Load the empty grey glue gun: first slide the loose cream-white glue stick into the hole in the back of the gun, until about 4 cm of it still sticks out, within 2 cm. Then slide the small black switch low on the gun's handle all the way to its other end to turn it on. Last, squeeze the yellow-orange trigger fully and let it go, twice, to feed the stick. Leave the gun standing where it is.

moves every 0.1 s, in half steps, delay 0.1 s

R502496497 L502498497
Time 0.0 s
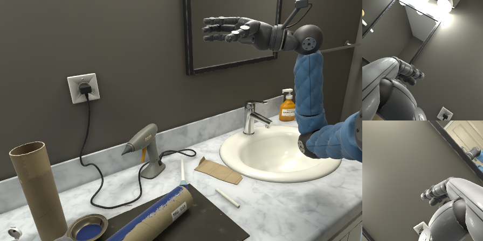C522 R523508419407505464464476590096t517487622i529606624m506607625r482607621e594588415 L465528282513503599589543487096t517513622i529394624m506393625r482393621e509603201

Rm500498500
Rm500481499r501490501
Rm500456486r504458495
Ri500499500m500445464r505437468
Rm500459458r503450449
Rm500483470r501478455
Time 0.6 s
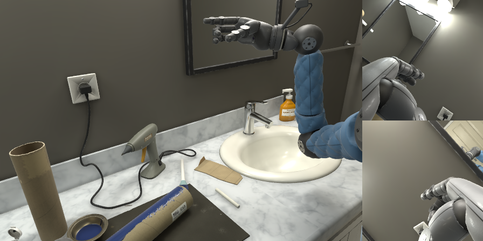C522 R523508419407505464464476590075t517487622i529605624m506553600r487550602e594588415 L465528282513504599589543487096t517513622i529394624m506393625r482393621e509603201

Rm500496487
Rm500499494r500500492
Ri500499501m500500495
R504504498503498499500t500506502i499489502
R505512496507496497500t500511502i498484500
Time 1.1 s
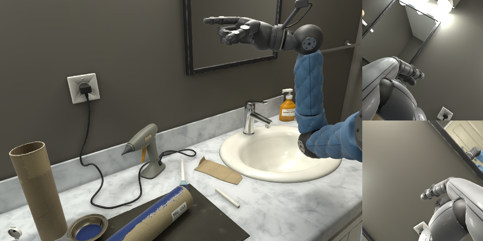C522 R523508419407505464464476590070t517487622i529604624m506544576r487540567e594588415 L465528282513504599589543487096t517513622i529394624m506393625r482393621e509603201

R507526497513492492500t500512501i499487498
R509542497519486486500t500511499i499490492
R511554495523482484500t500510494i499489486
R511558495526482484500t500512487i499489487
R511558495526482484500t500511485i499490492
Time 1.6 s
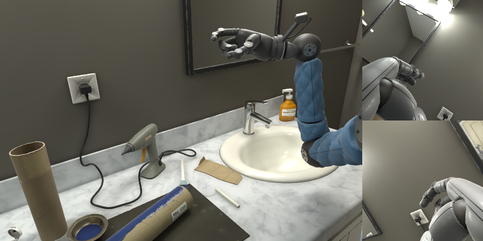C522 R524520418413521456451467581039t517506621i527579614m506544575r487540567e595593411 L465528282513504599589543487096t517513622i529394624m506393625r482393621e509603201

R511558495524480483500t500510490i499490498
R511558495527480482500t500510496i499495500
R512560494527482482500t500510499i499495500
R510560492527482482500t500504499i500498499
R509558494527480482500t501503498i500493497m500499498r500500498
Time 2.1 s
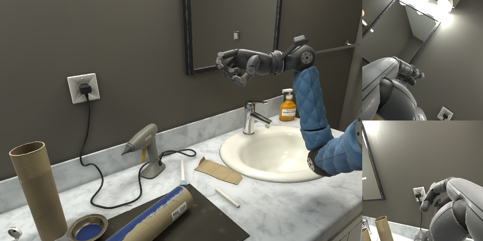C522 R527538417427546450432459561017t517523608i526568609m506544575r487540567e598598407 L465528282513504599589543487096t517513622i529394624m506393625r482393621e509603201

R509558494525480481500t500500499i500497500m500499500r500501500
R510558492526482484500t500502500m500500501r500500501
R510560492526482484500t500503501r500500501
R510560492527482482500t500502500i500497499m500501500
R508558491527480482500t500507498i499493497m500500497r500500497
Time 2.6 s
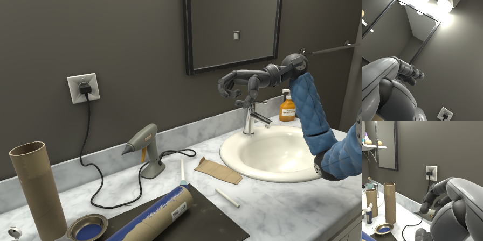C522 R530556416445569452416459537012t518526608i526565609m506544575r487540567e602600405 L465528282513504599589543487096t517513622i529394624m506393625r482393621e509603201

R508558491524480483500t500501500i500499500m500499500r500500499
R510560492524482483500i500504502m500500501r500500501
R510560492527482482500
R508560491527482482500r500500501
R508560491526482484500
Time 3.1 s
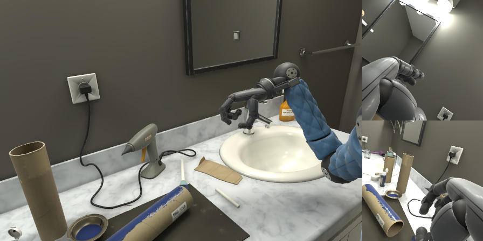C522 R533574415467587464406468511010t518528607i526565609m506544575r487540567e607601403 L465528282513504599589543487096t517513622i529394624m506393625r482393621e509603201

R510560490526482484500
R510560490527480482500e534490497
R510560490527480482500e542482500
R511560491526482484500e531488497
R508560491526482484500
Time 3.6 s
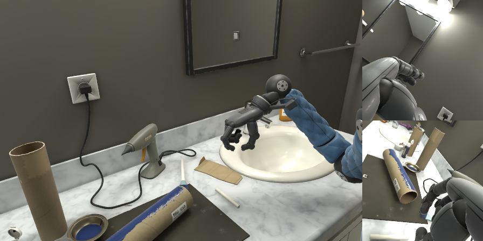C522 R536592413487598483402485487011t518527607i526565609m506544575r487540567e614600401 L465528282513504599589543487096t517513622i529394624m506393625r482393621e510603201

R508556491523484484500
R507544493518486488500
R506530495513490492500
R503516495508494496500
R502504497504498498500
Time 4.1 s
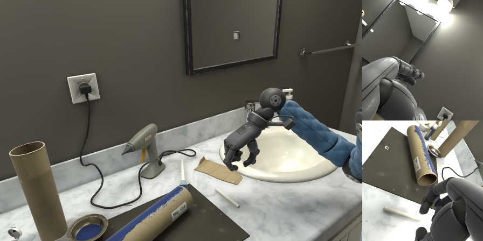C522 R538605412500600499404499473011t518527607i526565609m506544575r487540567e619599399 L465528282513504599589543487096t517513622i529394624m506393625r482393621e509603201

hold
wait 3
R502496497
R502494497
hold
hold
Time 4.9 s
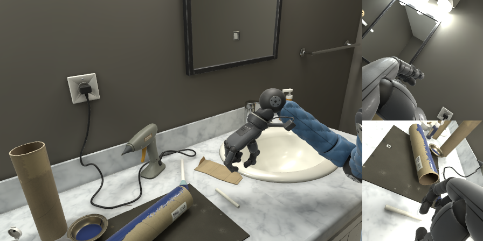C522 R538605412500600500404500473011t518527607i526565609m506544575r487540567e619599399 L465528282513504599589543487096t517513622i529394624m506393625r482393621e509603201

R501500498
R494510491
R487522484
R477534477
R469546471
R469550471
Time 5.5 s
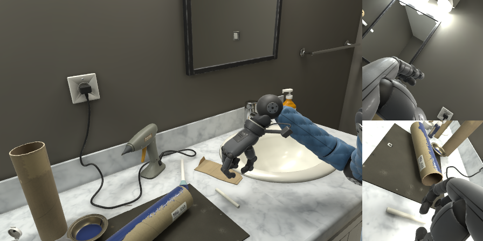C522 R535611409501600500404501473011t518527607i526565609m506544575r487540567e619601398 L465528282513504599589543487096t517513622i529394624m506393625r482393621e509603201

R473546476
R484538484
R494532491
R501528496
R501526498
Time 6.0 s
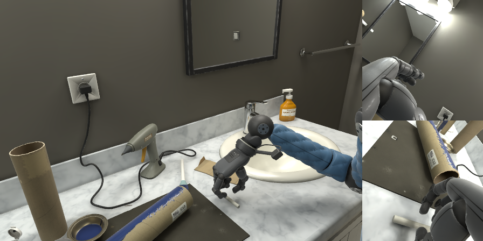C522 R528622404501600500404501473011t518527607i526565609m506544575r487540567e618605394 L465528282513504599589543487096t517513622i529394624m506393625r482393621e509603201

R503520499
R503512499
R501506498
hold
hold
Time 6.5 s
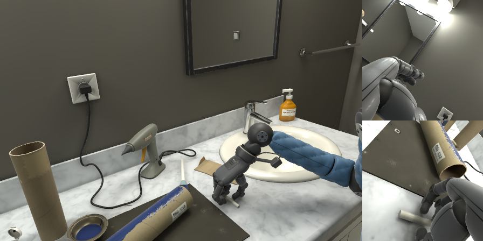C522 R528628404500600500404500473011t518527607i526565609m506544575r487540567e619606392 L465528282513503599589543487096t517513622i529394624m506393625r482393621e509603201

hold
R503498499t500503500i500497500
Rt500505500i500495500
hold
Ri500495500 L503496499
Ri500495500
Rt500501500i500495500
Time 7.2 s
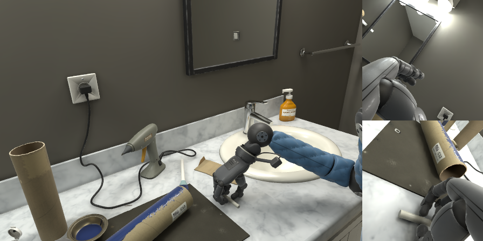C522 R528628404500600500404500473003t518532607i525560609m506544575r487540567e619606392 L465528282513503599589543487096t517513622i529394624m506393625r482393621e509603201

Rt500502500i500495500
Rt500499500i500500499
Rt500502499i500499499m500500498r500500498
Rt500503498i500498498m500500497r500500497
Rt500504499i500497499m500500497r500500497
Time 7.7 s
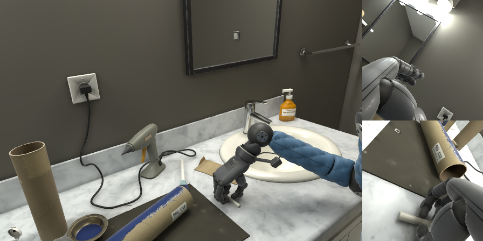C522 R528628404500600500404500473001t518532607i525556608m506544575r487540566e619606392 L465528282513503599589543487096t517513622i529394624m506393625r482393621e509603201

R501490498i500497499m500500497r500500497
R501482498m500500497r500500497
R501478498i500497499m500500497r500500497
R501478498t501504499i500496499m500500497r500500497
R499474502m500500497
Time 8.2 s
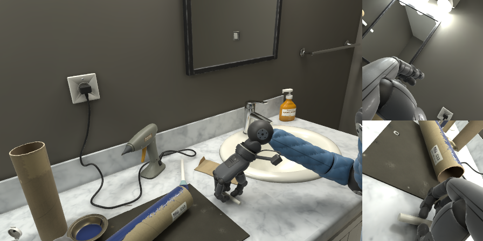C522 R528626404500600500404500473000t517533607i525555608m506544569r487540561e618605393 L465528282513503599589543487096t517513622i529394624m506393625r482393621e509603201

R497468505
R493454510m500500498r500501499e477490523
R489438516
R486432524501504503500
R482434529498508506500
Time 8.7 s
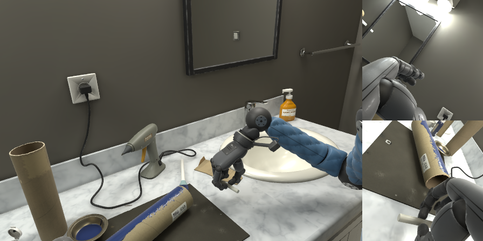C522 R526615407500600500404500473000t517534608i525555609m506544566r487541559e614602399 L465528282513503599589543487096t517513622i529394624m506393625r482393621e509603201

R475446539498514510500
R469458549497520515500
R466464557496524519500
R465466558497524522500
R463468557497526522500
